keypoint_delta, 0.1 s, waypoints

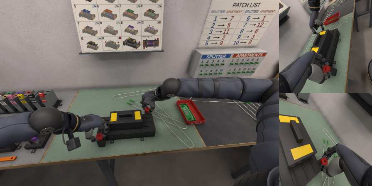R 46 446 418, 0 100 -1, -61 1 80, 20, tips 16 31 124, 24 66 125, 7 67 126, -9 40 60, -21 39 54. L -172 446 261, 0 100 -1, -67 -1 -75, 19, tips 17 -31 124, 24 -64 125, 6 -65 125, -10 -40 59, -21 -40 54. Base. Head -20 39. Camera 518, 0 62 78, 100 0 0

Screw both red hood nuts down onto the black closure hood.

R500499501481501508520501494t500510497i499495498m499492497r500500498l500501499 L499499501505500522498499482t499485495i499507498m500510497r500499498l500500499 B500500500 E502500
